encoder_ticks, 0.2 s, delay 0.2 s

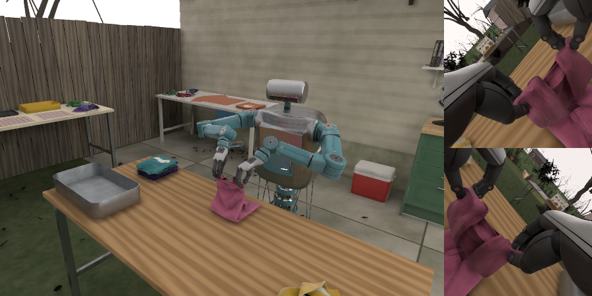R joints 89 35 -75 111 43 -73 59, 580 -79 978, 20 6 -98, 93 29 21, 2, tips 16 40 122, 20 57 124, 4 56 124. L joints 87 31 -73 110 40 -77 60, 578 58 976, 20 -6 -98, -94 27 -21, 1, tips 16 -40 123, 21 -57 125, 4 -56 125. Torso joints 245. Base. Camera 1538 731 1576, -72 -60 -34, -64 76 2
3060,2447,1190,3306,2536,1215,2715,2,16,40,122,20,57,124,4,56,124,3036,2397,1212,3294,2500,1172,2731,1,16,-40,123,21,-57,125,4,-56,125,245,0,0,2048

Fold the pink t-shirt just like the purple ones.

3003,2490,1177,3449,2429,1179,2805,0,16,45,121,21,52,123,4,55,123,2984,2438,1196,3434,2410,1131,2809,0,17,-47,121,21,-51,123,4,-54,123,245,0,0,2048
